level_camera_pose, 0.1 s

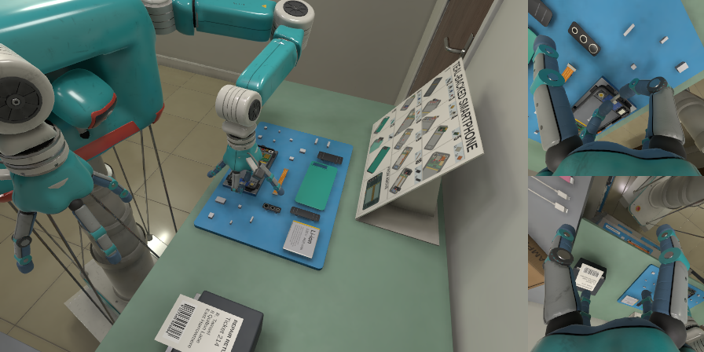R -230 368 256, 0 100 0, 59 0 81, 126, tips 0 -73 123, 72 0 123, 0 72 123, -72 0 123. L -13 543 514, 7 100 -3, -34 -1 -94, 17, tips 0 15 111, 90 0 114, 0 -15 111, -90 0 114. Camera 592, 4 70 71, 100 -6 0
R443592314500600500559500581126t500500500i500500500m500500500r500500500 L497636378507600497466499406017t500500500i500500500m500500500r500500500

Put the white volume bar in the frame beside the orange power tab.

R442592314 L494636389507600498465500406015m500501499r497500498
